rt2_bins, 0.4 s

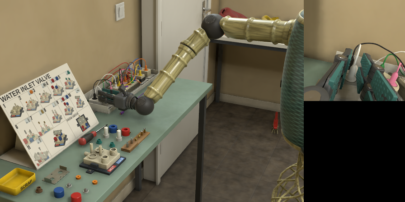R 1011 -56 75, 99 -12 0, -12 -99 0, 20. Base. Camera -23 1583 906, 39 -82 -41, -90 -43 0

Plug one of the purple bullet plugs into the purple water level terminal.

0 111 129 130 131 134 124 209 128 128 128
